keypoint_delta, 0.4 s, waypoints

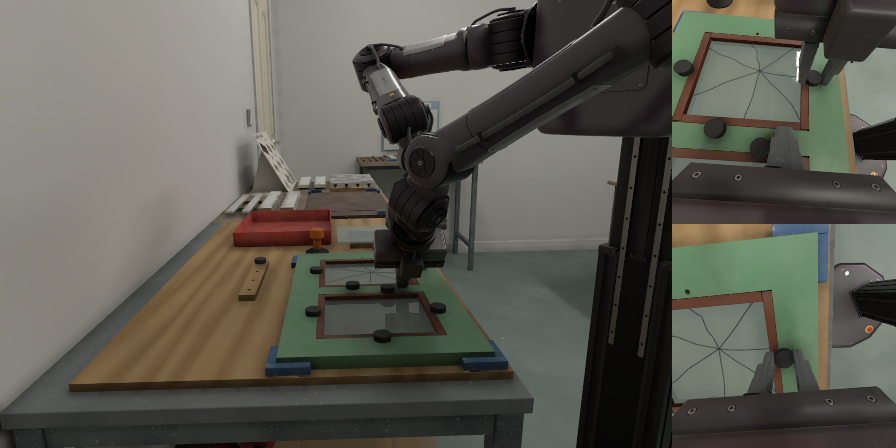R 150 285 853, 0 100 0, 100 0 2, 24. L 112 283 757, -1 78 62, 100 1 1, 0. Camera 330, 0 23 97, 100 2 0

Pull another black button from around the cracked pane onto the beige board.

R498493500523499501476499500 L501513501504503495495503495
